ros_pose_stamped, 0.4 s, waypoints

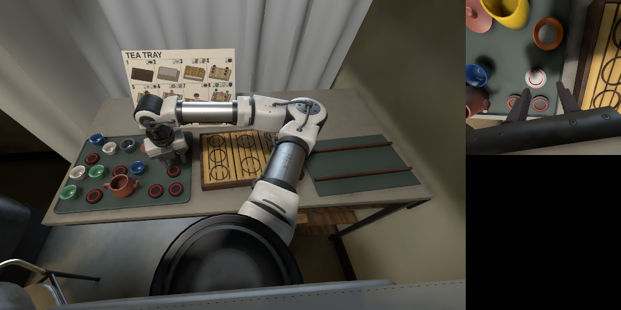R 602 172 74, 1 0 -100, 31 -95 0, 49. Base. Camera 243 -4 605, 58 -4 -82, -6 -100 0
pose: {position: {x: 0.6023, y: 0.1716, z: 0.0741}, orientation: {x: -0.988, y: -0.157, z: -0.003, w: 0.000}}
gripper: {position: 0.0490}
base: {forward: 0.0000, left: 0.0000, turn_left: 0.000}

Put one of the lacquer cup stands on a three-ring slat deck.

pose: {position: {x: 0.6021, y: 0.1709, z: 0.0742}, orientation: {x: -0.988, y: -0.157, z: -0.004, w: 0.001}}
base: {forward: 0.0026, left: 0.0163, turn_left: 0.000}
